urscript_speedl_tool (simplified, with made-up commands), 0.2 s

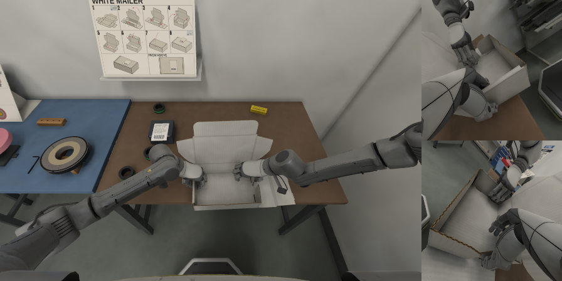R 158 734 367, 4 98 18, -98 0 21, 60, tips 12 12 134, 25 89 135, 7 88 135, -11 90 131. L -74 749 343, -6 100 -1, -99 -6 -8, 9, tips 18 -43 130, 25 -67 134, 7 -69 133, -11 -73 130. Base. Head 0 52. Camera 780, 0 78 62, 100 0 0

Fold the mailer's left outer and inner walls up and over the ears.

right: speedl(in_tool([-0.016, -0.030, -0.196, -0.23, -0.08, -0.68]), a=5)
right: rq_move(108)
right: set_thumb([0.000, 0.005, -0.006])
right: set_index([0.000, 0.000, 0.000])
right: set_middle([0.000, 0.000, 0.000])
right: set_ring([0.000, 0.000, 0.000])
left: speedl(in_tool([-0.002, 0.009, 0.007, 0.00, 0.00, 0.00]), a=5)
left: rq_move(255)
left: set_thumb([-0.004, -0.005, 0.000])
left: set_index([-0.005, 0.006, -0.004])
left: set_middle([0.000, 0.000, 0.000])
left: set_ring([0.000, 0.013, -0.001])
set_base([0.000, 0.000, 0.00])
set_head([0.00, 0.00])
